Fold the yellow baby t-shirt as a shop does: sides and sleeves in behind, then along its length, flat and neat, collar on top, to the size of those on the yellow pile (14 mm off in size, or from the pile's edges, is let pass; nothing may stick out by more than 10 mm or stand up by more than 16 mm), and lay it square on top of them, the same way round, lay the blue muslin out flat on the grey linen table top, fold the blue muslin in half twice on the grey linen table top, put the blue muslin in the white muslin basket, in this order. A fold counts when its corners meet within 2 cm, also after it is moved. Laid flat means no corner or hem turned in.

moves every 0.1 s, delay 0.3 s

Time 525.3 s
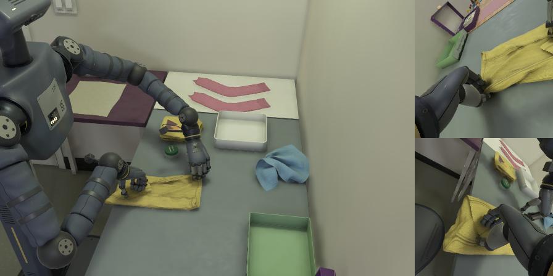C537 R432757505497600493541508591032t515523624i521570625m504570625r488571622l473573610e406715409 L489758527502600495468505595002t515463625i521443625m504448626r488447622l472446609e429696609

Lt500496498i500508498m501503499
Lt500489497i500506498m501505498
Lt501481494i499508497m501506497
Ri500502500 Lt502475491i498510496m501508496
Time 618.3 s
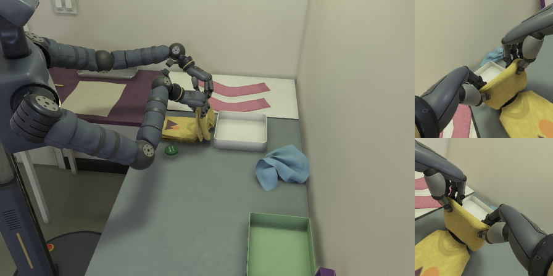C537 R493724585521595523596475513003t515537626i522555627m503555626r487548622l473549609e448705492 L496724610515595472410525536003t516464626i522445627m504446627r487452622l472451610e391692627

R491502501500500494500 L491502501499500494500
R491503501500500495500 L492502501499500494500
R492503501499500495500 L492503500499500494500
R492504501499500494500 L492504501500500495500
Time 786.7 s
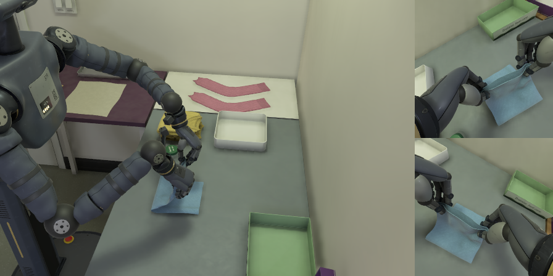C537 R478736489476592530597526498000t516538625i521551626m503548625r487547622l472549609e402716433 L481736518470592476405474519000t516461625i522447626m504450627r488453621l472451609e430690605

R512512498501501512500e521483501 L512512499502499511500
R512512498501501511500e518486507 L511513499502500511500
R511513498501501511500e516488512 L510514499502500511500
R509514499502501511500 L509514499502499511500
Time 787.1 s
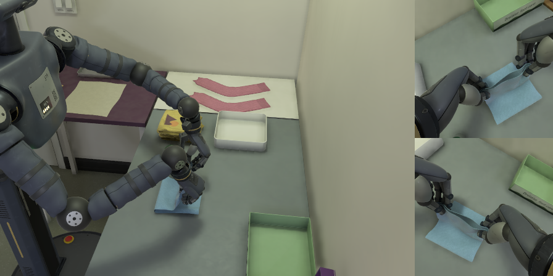C537 R483741488460586531590543498000t516538625i521551626m503548625r487547622l472549609e412709433 L487741518454586477412457518000t516461625i522447626m504450627r488453621l472451609e435690597

R507514500501500510500 L507514499501499511500
R505514500501500510500 L505514500501500510500
R503513499501501509500 L503513500502500509500
R501511499500501508500 L500511500502500508500
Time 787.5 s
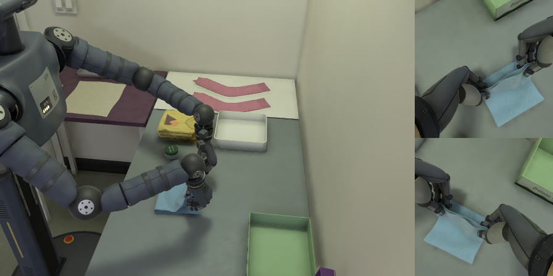C537 R487747487445577534581558498000t516538625i521551626m503548625r487547622l472549609e419703438 L490747517439576479421441516000t516461625i522447626m504450627r488453621l472451609e440689587

R500507500500500505500 L499507500501500505500
R499505500500500503500 L500504500501499503500
L500502500
R500500500 L500500500500500500500
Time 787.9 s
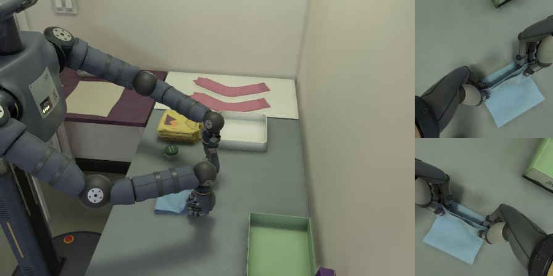C537 R488752487436568535573569499000t516538625i521551626m503548625r487547622l472549609e425698444 L491752517429568480429431515000t516460625i522447626m504450627r488453621l472451609e443689577

L500500500
hold
R500499500 L499499500
R499497500500500499500 L499497500500500499500
R497493500500500498500 L498493501500500497500
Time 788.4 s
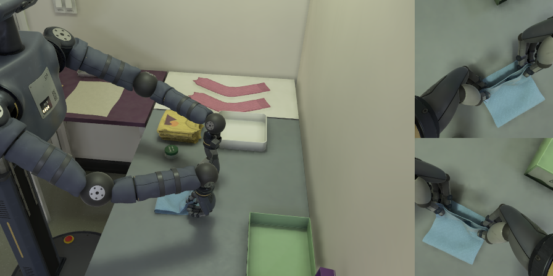C537 R488753487435567535571570499000t516538625i521551626m503548625r487547622l472549609e426697445 L491753517428567480431429514000t516460625i522447626m504450627r488453621l472451609e443689575

R495489501500499496500 L495488501499500495500
R493486501500499494500 L493485501499500494500
R491484501499500493500 L492483502499500494500e496497523
R489482501499500493500 L490481501499500493500e496496524
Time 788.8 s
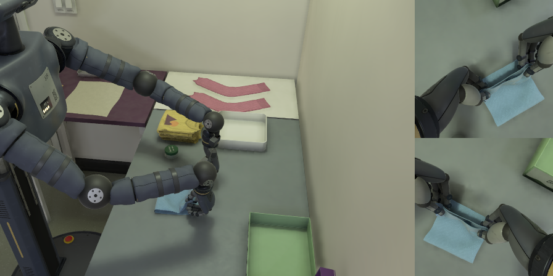C537 R487751487436569535573568499000t516538625i521551626m503548625r487547622l472549609e425698444 L490751517430569480428432515000t516460625i522447626m504450627r488453621l472451609e443689577

R488481501500500493500e489506480 L488481501499500493500
R486482502500499493500e490502477 L486482502498501493500
R485483502500499493500e490503481 L485483502498501492500
R484484502500500493500 L484484502499500493500
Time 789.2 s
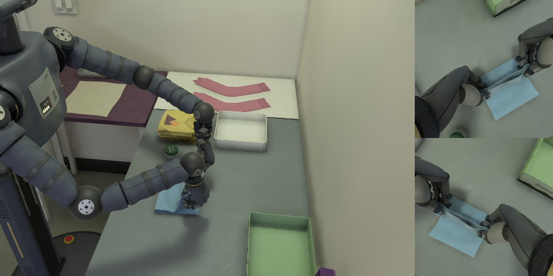C537 R484744488444576534580560498000t516538625i521551626m503548625r487547622l472549609e419703438 L487743518438576479421440515000t516461625i522447626m504450627r488453621l472451609e441688588

R483485502499500493500 L483485502499500493500
R482486502499499492500 L483486502499501492500
R481488502500499492500 L481487502499501492500
R480489502500500492500 L480488502498500492500
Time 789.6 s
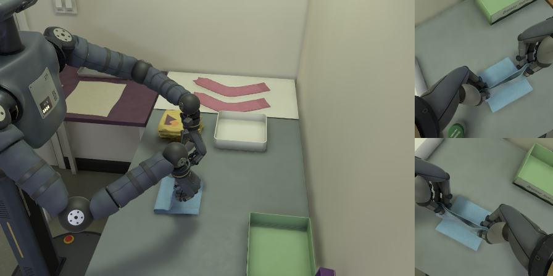C537 R477736489453582533587550498000t516538625i521551626m503548625r487547622l472549609e415705429 L480736518447582478415450517000t516461625i522447626m504450627r488453621l472451609e437688598

R479489502499500491500 L479490502498500491500
R479491503499499491500 L479491502499501491500
R479494503499499492500 L479494502499501492500
R479496502499499492500 L479497502499500492500
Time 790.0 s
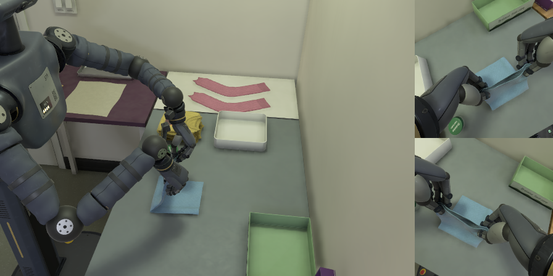C537 R469731489464588532592538498000t516538625i521551626m503548625r487547622l472549609e408708424 L472731519459588476409462518000t516461625i522447626m504451627r488453621l472451609e432687606

R479498502499499492500 L478499503499500492500
R478499502499500492500 L478499503499500492500
R478499503500500492500 L478499502499501492500
R480500503500499492500 L480499502499501492500e489500510
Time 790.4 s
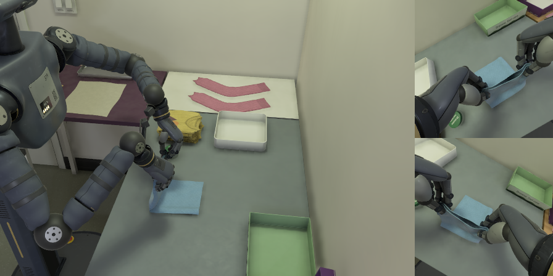C537 R460729490476592530597525499000t516538625i521551626m503548625r487547622l472549609e401711420 L463729520471592475405475519000t516461625i522447626m504451627r488453621l472451609e427688612

R485500502499499492500 L485500502499500492500
R492499501499500494500 L492499501499500494500
R502499500500500500500 L501499499500500500500
R511498499501500504500 L510499499501500505500
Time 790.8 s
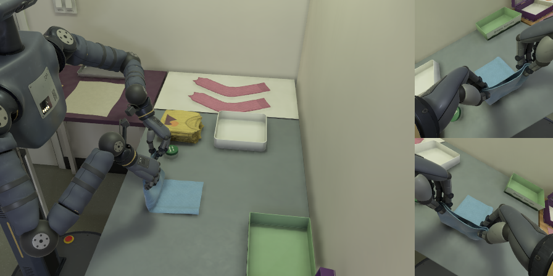C537 R452728491488595529599512500000t516538625i521551626m503548625r487547622l472549609e392714416 L455728521483595474403488520000t516461625i522447626m504451627r488453621l472451609e421689617

R517498498501500506500 L517498498501500506500
R520499497501500507500 L520498497501500506500
R520499497501500507500 L521500498501500507500
R519501498501501508500 L521502498501500508500
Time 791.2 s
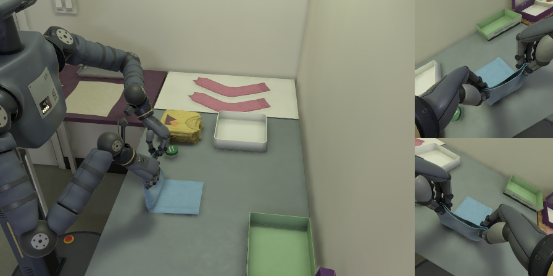C537 R453728491488595529599513499000t516538625i521551626m503548625r487547622l472549609e392714416 L456728521482595474403487520000t516461625i522447626m504451627r488453621l472451609e421689617

R521505498500501509500 L521505497501499509500
R522508498500500509500 L521508498501499510500
R521510497501500509500 L521509498501500510500
R520511497501501510500 L520510497501500509500
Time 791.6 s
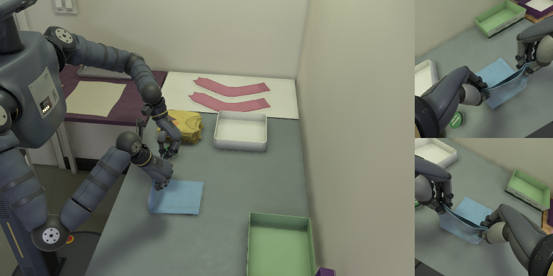C537 R462728490477592531597525499000t516538625i521551626m503548625r487547622l472549609e399711419 L465728520471593476405475520000t516461625i522447626m504451627r488453621l472451609e426687613

R520511498501501510500 L519511497501499509500
R519512498501501509500 L518512498501499509500
R518513498501501509500 L518513499501499509500
R518514498501500509500 L517514499502500509500
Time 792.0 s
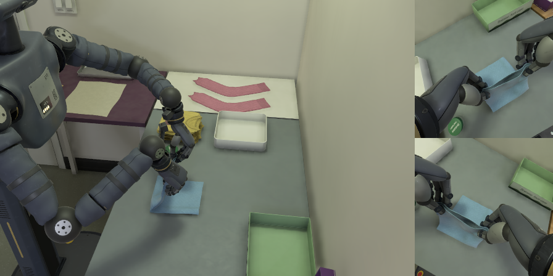C537 R471733489463587532592540499000t516538625i521551626m503548625r487547622l472549609e407709424 L474733519457587477410461519000t516461625i522447626m504451627r488453621l472451609e431688606

R518515498500500508500 L517515498502500508500
R517516497500501508500 L517516498501499508500
R516516498501501508500 L516516498501499508500
R515516499501500508500 L514516498502500508500
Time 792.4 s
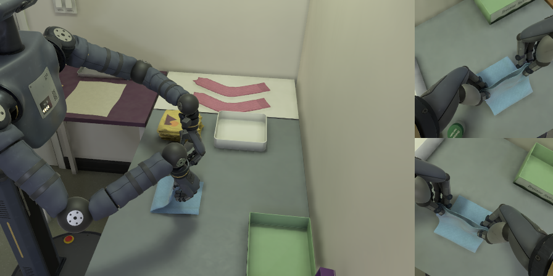C537 R478738488451580533585552499000t516538625i521551626m503548625r487547622l472549609e414705430 L481738518445581478417448517000t516460625i522447626m504451627r488453621l472451609e436688598

R513516498500500508500 L513516498502500508500
R511516498500501507500 L512516499501500507500
R509515499500501506500 L509515499501500506500
R507512499500500504500 L507512499501499504500
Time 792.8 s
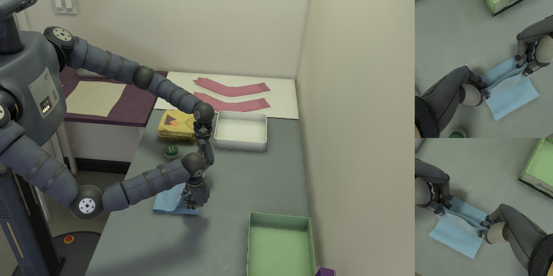C537 R485745488441573534577563499000t516538625i521551626m503548625r487547622l472549609e421701436 L487745518435573479424437516000t516460625i522447626m504451627r488453621l472451609e440688588

R504508499500500502500 L505508500501499502500
R502505500500500502500 L502505500500500501500
L500502500500500501500
R500500500
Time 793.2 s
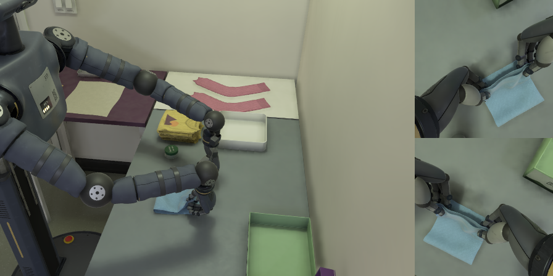C537 R488751487435567535572570499000t516538625i521551626m503548625r487547622l472549609e426696443 L491751517429567480430430514000t516460625i522447626m504451627r488453621l472451609e443688577

hold
hold
hold
L500500500
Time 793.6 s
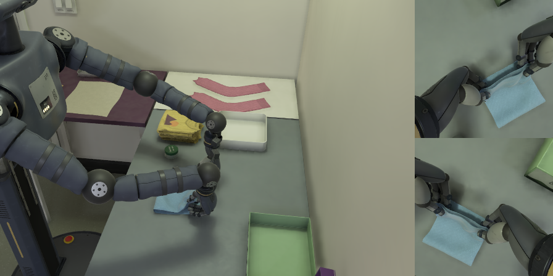C537 R489752487434566535571571499000t516538625i521551626m503548625r487547622l472549609e428694445 L491752517428567480431429514000t516460625i522447626m504451627r488453621l472451609e443688575

R499499500 L499499500
R498497500500500499500 L498497500500500499500
R495495501500500498500 L496495500500500498500
R492492501500500497500 L493492500500500497500e498499516
R489490501500501496500 L490489501500501496500
R487489501500501496500 L488488502499501496500
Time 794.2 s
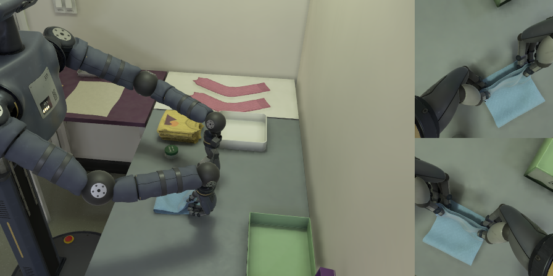C537 R488752487434567535571570499000t516538625i521551626m503548625r487547622l472549609e427695444 L491752517429567480430430514000t516460625i522447626m504451627r488453621l472451609e443688576

R486488502500500495500 L487488501499500496500
R486487502499499495500e488508484 L487487501499500495500
R487487501499499495500 L487487502499500494500
R487488501500500494500 L486488502499500494500
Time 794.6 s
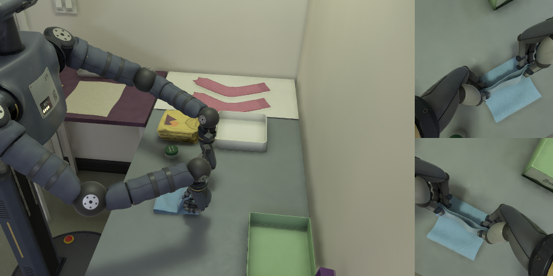C537 R484748488439571535575566498000t516538625i521551626m503548625r487547622l472549609e422701438 L487748518432571480426434515000t516460625i522447626m504451627r488453621l472451609e442688584

R486488502500500494500 L486488501499501495500
R485489502500500495500 L486489502499501495500
R485489502500500495500 L485489502499500494500
R485489502499499494500 L484490502499500494500
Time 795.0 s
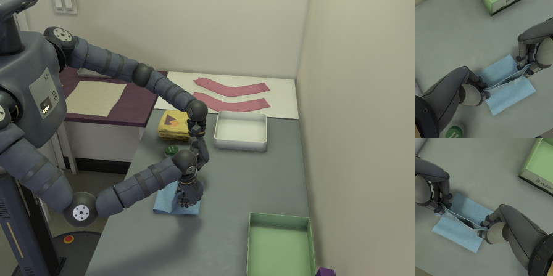C537 R479742488445576534581559498000t516538625i521551626m503548625r487547622l472549609e416704432 L482742518439577479421441516000t516460625i522447626m504451627r488453621l472451609e438688593

R484490502499499494500 L483489502499500494500
R483490502500500494500 L483489502499500494500
R483490501500500494500 L483490502499501494500
R485491502499499494500 L485492501499501494500
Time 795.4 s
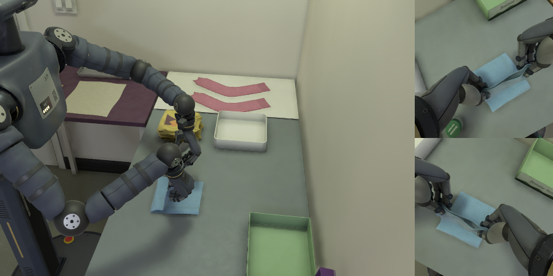C537 R472738489452582533586551498000t516538625i521551626m503548625r487547622l472549609e411707427 L475738519446582478416449517000t516460625i522447626m504451627r488453621l472451609e435688601

R489494501499499495500 L489494501500500495500
R494497501500500497500 L494497501500500498500
R501501500500500500500 L501501500e501497501
R508505499500500503500 L507505499500500503500
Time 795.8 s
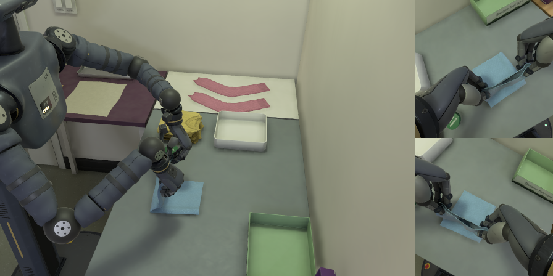C537 R465733490460586532591542498000t516538625i521551626m503548625r487547622l472549609e406710424 L469733520455586477411458518000t516460625i522447626m504451627r488453621l472451609e431688607

R513508499501500505500 L512508498501500505500
R516510498501500505500 L515510498501500505500
R516510498501500505500 L515510498500500505500
R515510498501501506500 L515510498501500506500
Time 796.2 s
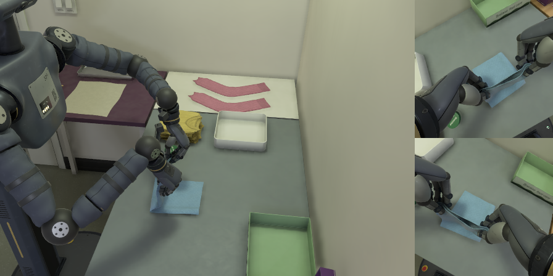C537 R465734490461587532591542498000t516538625i521551626m503548625r487547622l472549609e405710423 L468734520455586477411458518000t516460625i522447626m504451627r488453621l472451609e431687607

R514510499500501507500 L514510498501499507500
R514511498500500507500 L514511499501499507500
R514512498501500507500 L515512499501500506500
R515512498501501507500 L514512498501500506500
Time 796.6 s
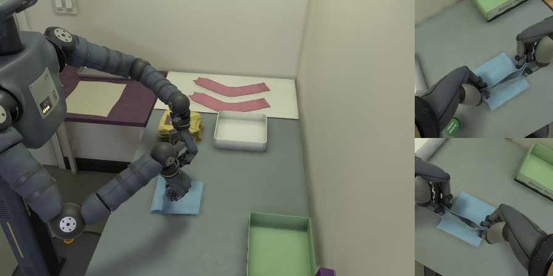C537 R472738489454582533587550498000t516538625i521551626m503548625r487547622l472549609e410708427 L475738519448582479415450518000t516460625i522447626m504451627r488453621l472451609e434688602

R514511499500500506500 L514512498501499506500
R513512498500500505500 L513512499501499506500
R513512498500501505500 L513512499501500506500
R513512499500501505500 L513512498501500505500
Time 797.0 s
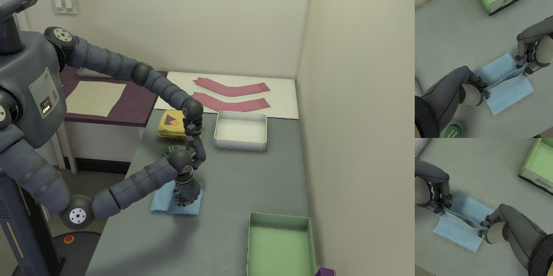C537 R478743489445576534580559499000t516538625i521551626m503548625r487547622l472549609e416705432 L481743518439577479421441516000t516460625i522447626m504451627r488453621l472451609e438689594

R512512499500500505500 L512511498501500504500
R511510498500500504500 L511510499501500504500
R509507499500500503500 L509508499501500503500
R505505499500500502500 L505505499501500502500
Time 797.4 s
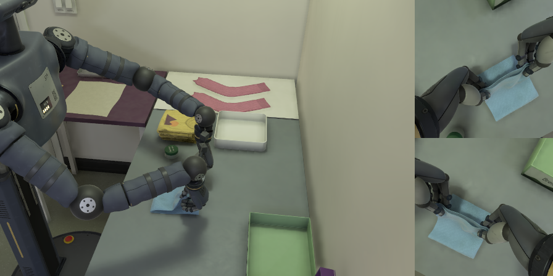C537 R484748488438571535575566498000t516538625i521551626m503548625r487547622l472549609e421701438 L486748518432571480426434515000t516460625i522447626m504451627r488453621l472451609e441689585

R502503500 L502503500
L501501500
R500500500
hold
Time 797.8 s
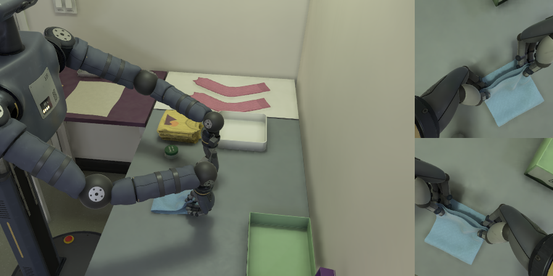C537 R487752487434567535571570499000t516538625i521551626m503548625r487547622l472549609e426696443 L490752517429567481430430514000t516460625i522447626m504451627r488453621l472451609e443688577

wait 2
R499499500t501517494i499489496m501498498r500501500l500501500 L499499501499499501500t500485494i499510496m500506497r500498501l500499500
R498498500501500501500t500507497i500499499m501506500r500508501l499508501 L498498501t500495497i499501498m500497498r499491501l499493501
R498498500t500494499i500511500m501512500r500513501l499514501 L498498501t499508500i499490500m500487499r500486501l499483501
R498498500t500488499i499516500m500516500r500515500l500515500 L498499501t499513500i499486499m500483499r500485500l500482500
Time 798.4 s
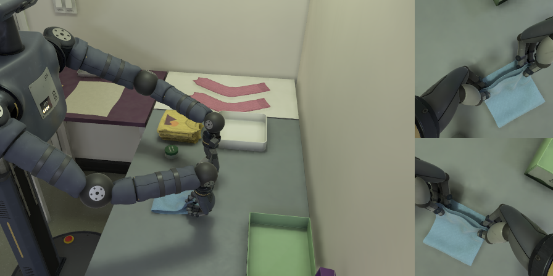C537 R488752487435567535571570499000t516538625i521551626m503548625r487547622l472549609e426696443 L490752517429567481430430514000t516460625i522447626m504451627r488453621l472451609e443688577

Rt500486500i499517499m500515500r501510499 L499499500t499515501i500487500m500485500r501491499
Rt500492500i500509499m500509500r500509499l501508499 Lt499508500i500493500m500493500r500492499l501494499
R501498499m500503500 L501498500t500503500i500498500r500495500l501497500
R502498499 L502498500
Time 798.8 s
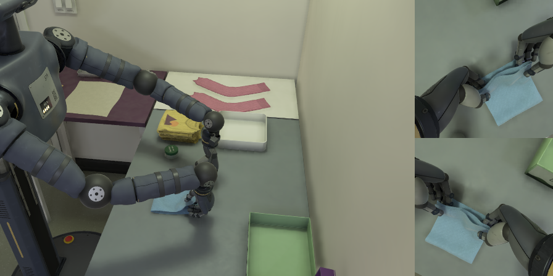C537 R487751488434566535571571499010t515534624i521559626m504559625r487559622l472562610e426696443 L490751517428567480430430514012t515466624i521439626m504439625r487440622l471437610e443688578

R504498500500500499500r500501500 L504498500i500501500
R505498500500500498500 L505498500500500499500
R507499499499500497500 L507499499500500497500
R509500498 L509500499500500497500
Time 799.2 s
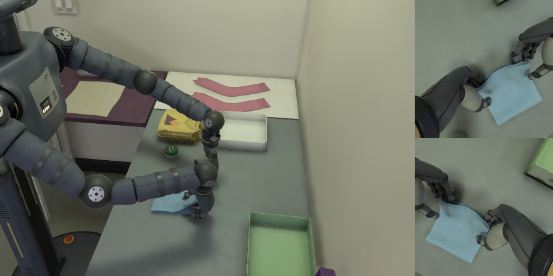C537 R487751487434566535571571499027t515526624i521568625m504568625r487568621l473569609e426696443 L490751517428567480430430514027t515474624i521432625m504432625r487432622l472430609e443688578

R510500499500500498500 L510500499500500498500
R511500499500500497500 L511499498499500498500
R511499499500500496500 L511499498499500497500
R511498498499500496500 L511499499500500495500
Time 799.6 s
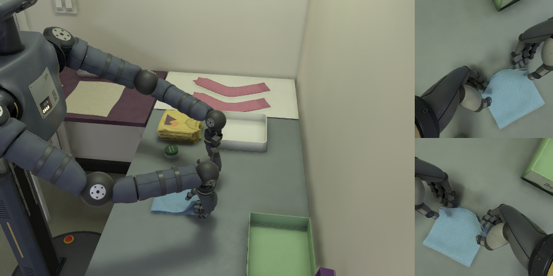C537 R490751487436569535573568499027t515526624i521568625m504567625r487568621l473570609e427694444 L493751517430569480428432514026t515474624i521433626m504432625r487432622l473430609e444687576

R510498498499500495500 L510498500500500494500
R509497498499500493500 L509497501499500493500
R507494497499500491500 L507494501499500491500
R505491497499500489500 L505491501499500489500
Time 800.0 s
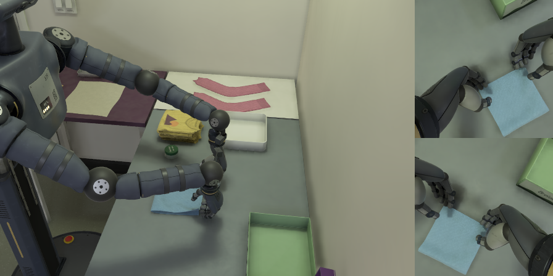C537 R495750486440572535576565499027t515526624i521568625m504567625r487568621l473570609e429692446 L498750517434572479425435515026t515474624i521433626m504432625r487432622l473430609e445686573

R502488498499500488500 L502488502499500488500e496499525
R499486499499500487500 L500486502498500487500e495498528
R496485499498500487500 L497484502498500487500
R494484499498500487500e485510479 L494484502498499487500
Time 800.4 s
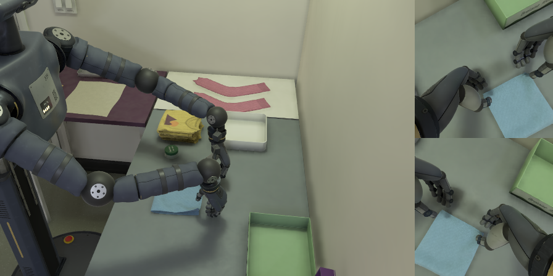C537 R499748485450580533584554498027t515526624i521568625m504567625r487568621l473570609e427694442 L502748517444580478417446516026t515474624i521433626m504432625r487432622l473430609e444686578

R493486499499500488500 L493486502498500488500
R493489499500500489500 L493490502499500490500
R496494500500500494500 L496494502499500494500
L499498501
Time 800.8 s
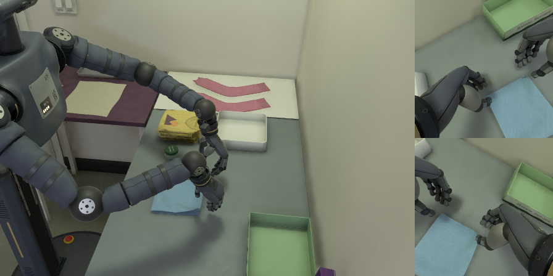C537 R499742484467589531593536497027t515526624i521568625m504567625r487568621l473570609e421700433 L502742518461589476408464516026t515474624i521433626m504432625r487432622l473430609e441685591

R501501500500500500500 L501501500500500500500
hold
hold
hold
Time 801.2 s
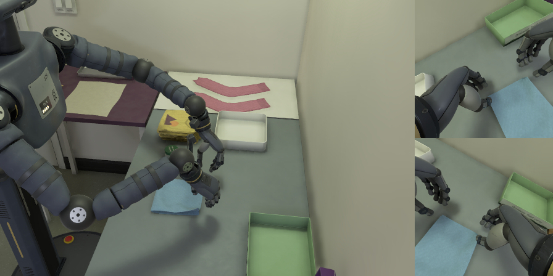C537 R497739484476592531596526496027t515526624i521568625m504567625r487568621l473570609e417702429 L500739518471592475405474517026t515474624i521433626m504432625r487432622l473430609e438686596

R499499500 L499499500
hold
hold
hold
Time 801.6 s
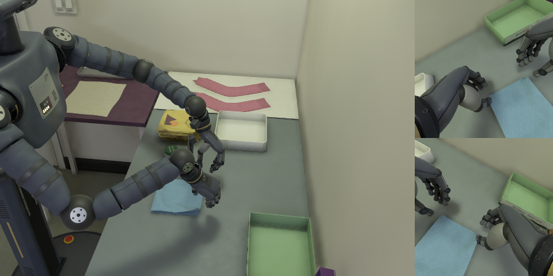C537 R497739484476592531597526496027t515526624i521568625m504567625r487568621l473570609e417702429 L501739518470592475405474517026t515474624i521433626m504432625r487432622l473430609e439686596

hold
L500500500
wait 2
R499501500499500499500 L498499503500500499500
R497503501498500498500 L495498506500500498500
R493505502497501498500 L492498511499501496500
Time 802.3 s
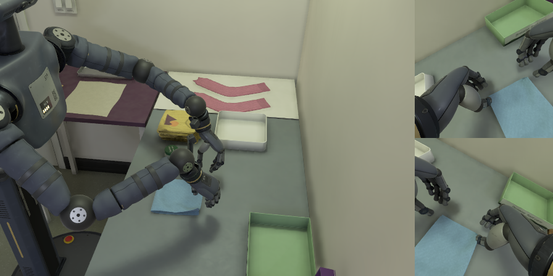C537 R497739484476592531597526496027t515526624i521568625m504567625r487568621l473570609e417702429 L501739518470592475405474517026t515474624i521433626m504432625r487432622l473430609e439686596

R491506503495501497500 L490497515499501495500
R491508504494500495500 L488496518499501494500
R491509504494500495500 L486496519499501493500
R490510503494501495500 L484496519499501493500
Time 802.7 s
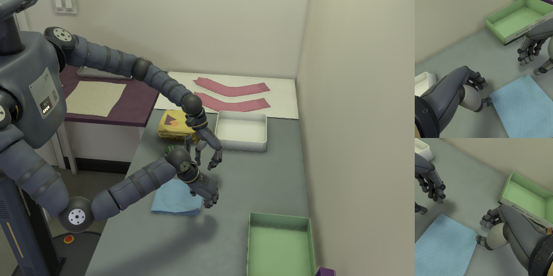C537 R495741484479594527597523495027t515526624i521568625m504567625r487568621l473570609e415703428 L498738522474593475404478518026t515474624i521433626m504432625r487432622l473430609e436686600

R491509503493500495500 L483497518499501493500
R492509503493500495500 L483497516499501493500
R493509503494501495500 L483497515499501493500
R494510503495501496500 L482497515499501493500
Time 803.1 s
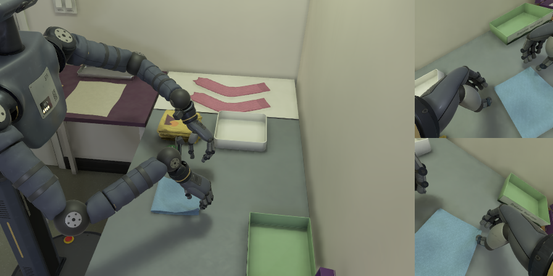C537 R492745486487597518599515492027t515526624i521568625m504567625r487568621l473570609e412707428 L492737530484595474402489519026t515474624i521433626m504432625r487432622l473430609e429686611

R495509502495500496500 L481498514500501493500
R496509502496500497500 L480498513500501492500
R496509501497501498500 L480498512500501492500
R496509501497501498500 L479498512500501493500
